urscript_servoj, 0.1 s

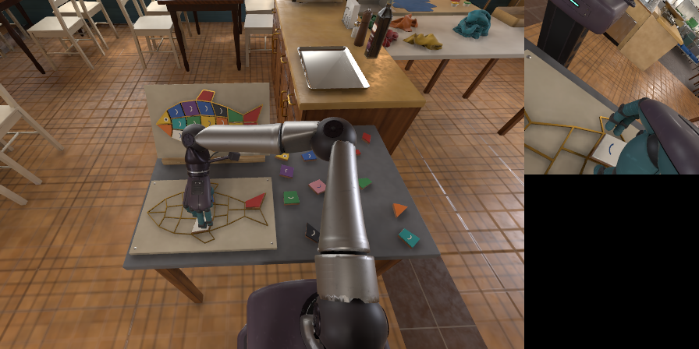R joints 5 74 76 83 -36 89 -108, 376 296 63, 0 2 -100, -100 3 0, 48, tips 15 15 124, 24 78 125, 6 79 126, -10 40 62, -21 39 56. Torso joints 624. Base. Head -3 52. Camera 18 152 703, 62 -3 -79, -5 -100 0
servoj([0.0857, 1.2851, 1.3326, 1.4466, -0.6248, 1.5456, -1.8911])
rq_move(127)
set_thumb([0.015, 0.015, 0.124])
set_index([0.024, 0.078, 0.125])
set_middle([0.006, 0.079, 0.126])
set_ring([-0.010, 0.040, 0.062])
set_little([-0.021, 0.039, 0.056])
set_torso([0.624])
set_base([0.000, 0.000, 0.0000])
set_head([-0.0493, 0.9030])

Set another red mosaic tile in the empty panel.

servoj([0.3105, 1.2595, 1.3345, 1.5389, -0.5896, 1.4126, -1.7509])
set_middle([0.006, 0.079, 0.125])
set_ring([-0.010, 0.040, 0.065])
set_little([-0.021, 0.040, 0.057])
set_torso([0.626])
set_base([0.000, 0.000, -0.0001])
set_head([-0.0522, 0.9024])
